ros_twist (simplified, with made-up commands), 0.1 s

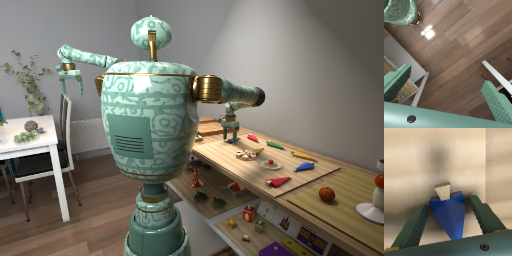R 539 -246 892, 0 0 -100, 54 84 0, 68. L 166 580 1199, 0 0 -100, 0 100 0, 110. Base. Camera -845 -490 1372, 90 32 -28, 33 -94 0

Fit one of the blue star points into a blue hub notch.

right_twist: {linear: {x: 0.005, y: -0.006, z: -0.022}, angular: {x: 0.00, y: 0.00, z: 0.00}}
right_gripper: {position: 0.068}
left_twist: {linear: {x: 0.000, y: 0.000, z: 0.000}, angular: {x: 0.00, y: 0.00, z: 0.00}}
left_gripper: {position: 0.110}
cmd_vel: {linear: {x: 0.000, y: 0.000}, angular: {z: 0.00}}
